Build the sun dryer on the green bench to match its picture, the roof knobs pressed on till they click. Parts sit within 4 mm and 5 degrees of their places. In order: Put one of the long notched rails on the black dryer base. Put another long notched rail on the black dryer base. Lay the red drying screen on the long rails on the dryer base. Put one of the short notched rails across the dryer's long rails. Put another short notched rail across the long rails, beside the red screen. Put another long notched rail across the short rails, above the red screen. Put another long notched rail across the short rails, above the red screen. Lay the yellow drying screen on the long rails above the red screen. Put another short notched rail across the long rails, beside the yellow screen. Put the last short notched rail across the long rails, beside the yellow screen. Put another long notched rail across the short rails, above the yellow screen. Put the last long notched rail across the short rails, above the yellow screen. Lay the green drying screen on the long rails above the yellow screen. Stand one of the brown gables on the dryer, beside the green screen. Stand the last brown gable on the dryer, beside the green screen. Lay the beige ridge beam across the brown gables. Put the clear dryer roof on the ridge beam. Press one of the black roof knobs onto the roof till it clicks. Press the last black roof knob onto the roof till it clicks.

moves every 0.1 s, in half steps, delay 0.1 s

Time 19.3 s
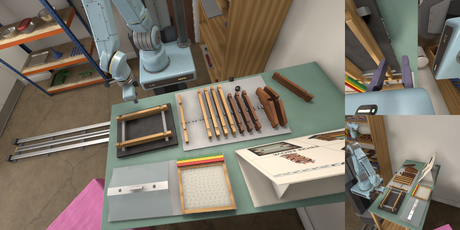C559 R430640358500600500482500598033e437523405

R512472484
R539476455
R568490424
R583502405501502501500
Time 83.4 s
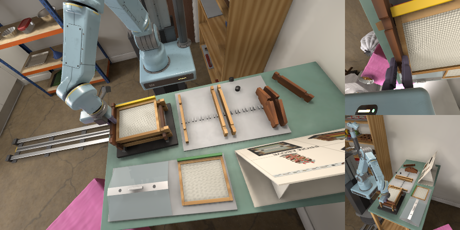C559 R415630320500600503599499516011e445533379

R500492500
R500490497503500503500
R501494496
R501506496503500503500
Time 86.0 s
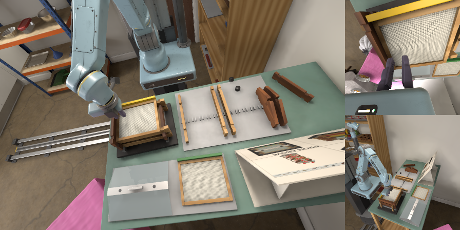C559 R431622322498600504598501518018e451529388

R628510526497492500500
R627512525496490502500
R630514525499490501500e550500519
R628516526499492501500
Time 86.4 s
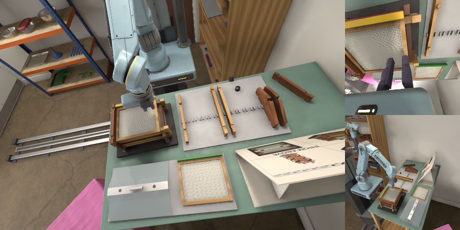C559 R459624328497600502597503525018e459527395

R626516526499492501500
R627516525499490501500
R628516523497490500500
R628518526496490502500
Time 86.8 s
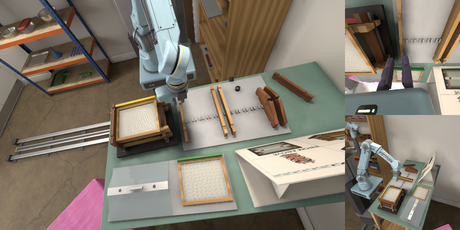C559 R487627334495600500595504531018e470528397

R627518525496492502500
R627520525499492501500
R627520525499490501500
R627520525499490501500
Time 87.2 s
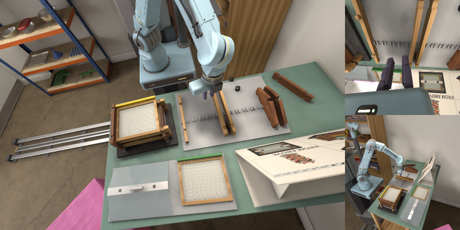C559 R515631340494600498593506537018e483533398

R626520526497492500500
R624520525497492500500e577544508
R627520525497490503500
R630522525497490503500
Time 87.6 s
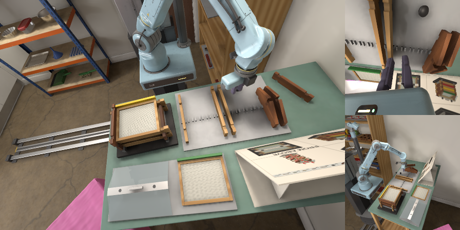C559 R542635345493600496590508543018e499541399

R625524523497492500500
R623524524497492500500
R625524523499490501500
R618524522499492501500
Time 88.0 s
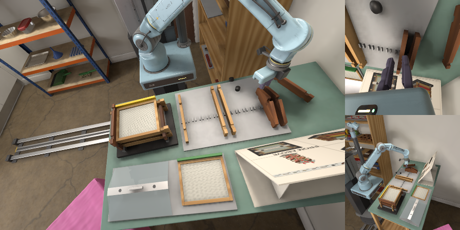C559 R570640351492599493586511549018e516556400

R604524520499494501500
R581522515
R557520509
R530514503
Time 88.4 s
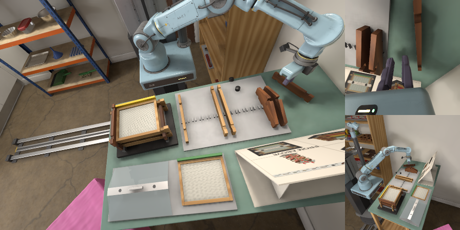C559 R593646356490599492584513553018e529575400

R510508498
R501504499
hold
hold
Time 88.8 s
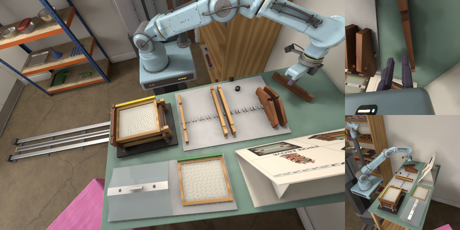C559 R597648356491599492584512553018e532580399

hold
R516512509505500491500
R531522520511500483500
R525522517509500484500
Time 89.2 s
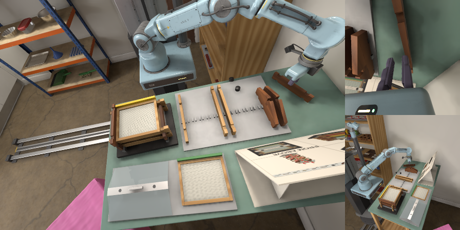C559 R599649358495600494584507554018e532581399

R513518509505500491500
R506518503
R503522500
R497518500
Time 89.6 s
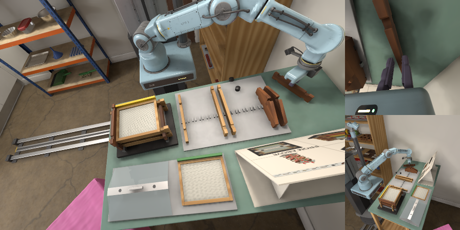C559 R602654360501600498584501554018e532582398

R494512497500500500482
R497506497
hold
hold
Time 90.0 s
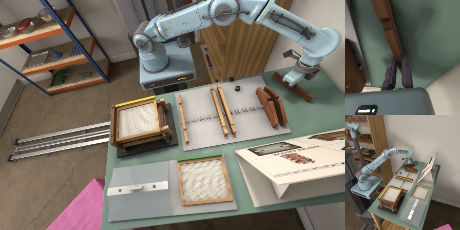C559 R602656359501600498584501554012e532582397

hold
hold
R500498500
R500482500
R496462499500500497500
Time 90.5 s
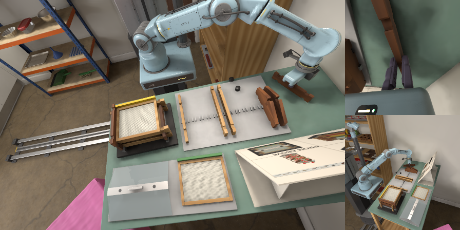C559 R602656359500600498584501554011e532582397

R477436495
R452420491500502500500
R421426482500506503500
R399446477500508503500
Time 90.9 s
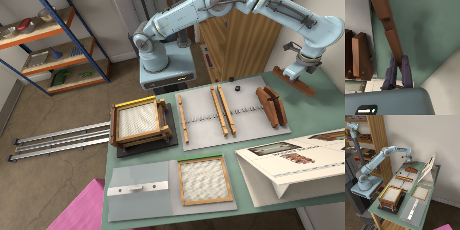C559 R596644358502600498585500553011e527571398

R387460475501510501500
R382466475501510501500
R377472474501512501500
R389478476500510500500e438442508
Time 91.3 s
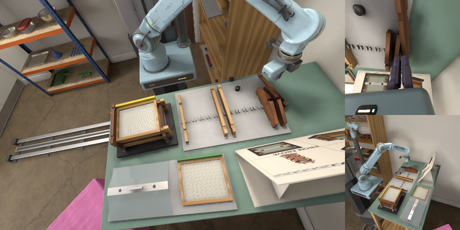C559 R573634353501600498588500547000e511552399

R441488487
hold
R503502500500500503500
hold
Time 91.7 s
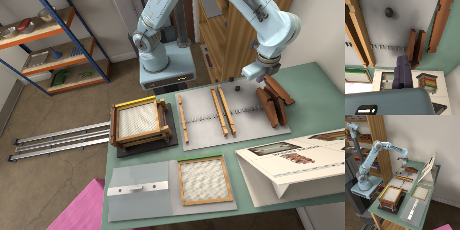C559 R558631349501600498590500543000e503544400

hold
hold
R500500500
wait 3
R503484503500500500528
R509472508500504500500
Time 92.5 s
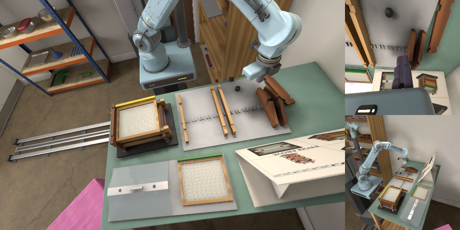C559 R558631350500600498590500543000e503544400

R525478523497522503500
R540498534496542507500
R546510542496552510500
R543514539493556510500
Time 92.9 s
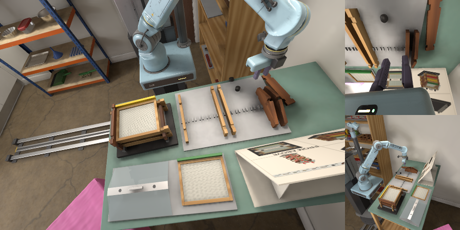C559 R563627354498600497596503528028e506545404

R541516538493558510500
R541520538492556509500
R541522535489556509500
R540524537489556509500
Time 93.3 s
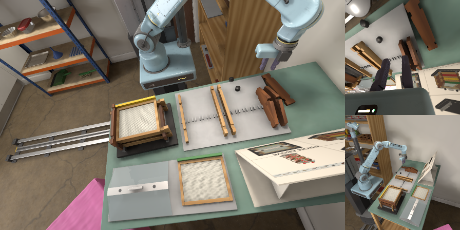C559 R573630363489599494598510484028e517552412

R538528535488554508500
R538530535488556508500
R537532534485556508500
R535536530483556506500
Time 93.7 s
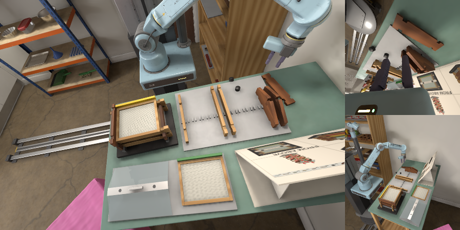C559 R581636371480598492582512444028e527562419

R531542529483556506500
R528546526483554506500
R522548520482548505500
R516550515483540503500
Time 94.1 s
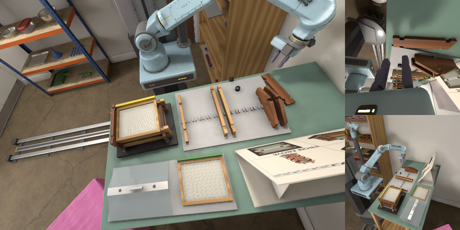C559 R588645377471595489551506414028e535576424

R509546508490524502500
R503538503497510500500
R500522500500504500500
R501510499
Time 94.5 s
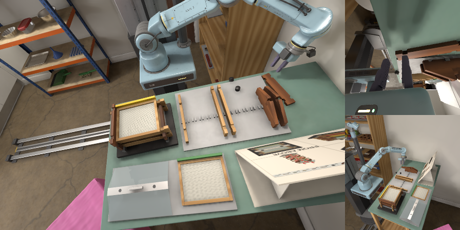C559 R590654379467594488533499406028e539585426

hold
hold
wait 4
R501500501
hold
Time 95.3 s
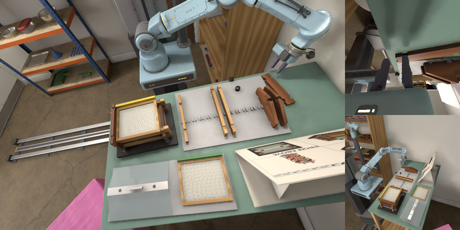C559 R591656379467594488532499405028e540586426

hold
hold
R497512500
R493522499
R493524499
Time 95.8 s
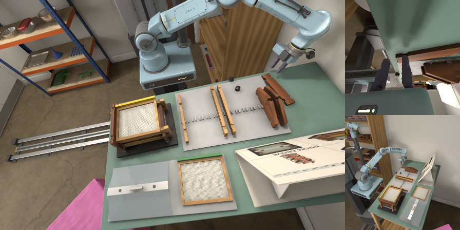C559 R590657379467594488532499405028e540586426

R493518499
R494512497
R494506497
R491502498
